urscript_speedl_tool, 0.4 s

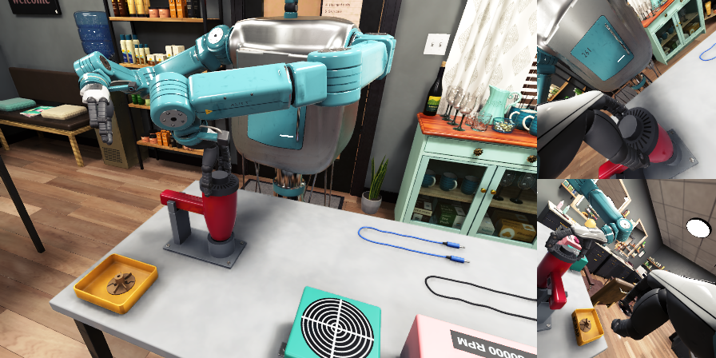R -371 245 631, 16 89 -42, 32 -45 -83, 18, tips 15 23 124, 15 70 125, 7 43 74. L -111 310 556, 0 100 0, -24 0 -97, 78, tips 16 -2 125, 24 -97 127, 6 -94 125. Base. Camera 518, 1 48 88, 100 -1 0

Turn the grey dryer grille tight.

speedl(in_tool([0.000, 0.000, 0.000, 0.00, 0.00, 0.00]), a=5) # right
rq_move(206) # right
set_thumb([0.000, 0.000, 0.000]) # right
set_index([0.000, 0.000, 0.000]) # right
set_middle([0.000, 0.000, 0.000]) # right
speedl(in_tool([-0.003, 0.000, 0.002, 0.02, -0.01, 1.26]), a=5) # left
rq_move(93) # left
set_thumb([-0.008, 0.000, 0.000]) # left
set_index([0.000, 0.000, 0.000]) # left
set_middle([0.000, 0.000, 0.000]) # left
set_base([0.000, 0.000, 0.000])
